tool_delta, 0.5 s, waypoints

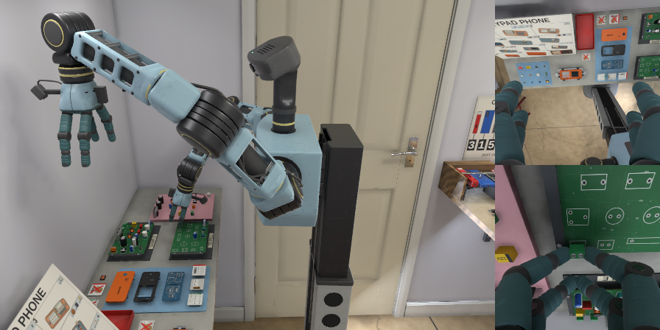R -274 779 1241, -31 95 0, 1 0 -100, 11, tips 18 -14 130, 19 13 130, -19 4 131, -19 -7 130. L -318 279 718, 0 100 0, 5 0 100, 112, tips 19 66 131, 19 -66 131, -19 -66 131, -19 66 131. Base. Camera 813, 0 41 91, 100 0 0

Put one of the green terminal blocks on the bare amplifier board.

R498501501499512499489t500509496i499484493m500486493r500513493 L500500500500500500500 B500500500
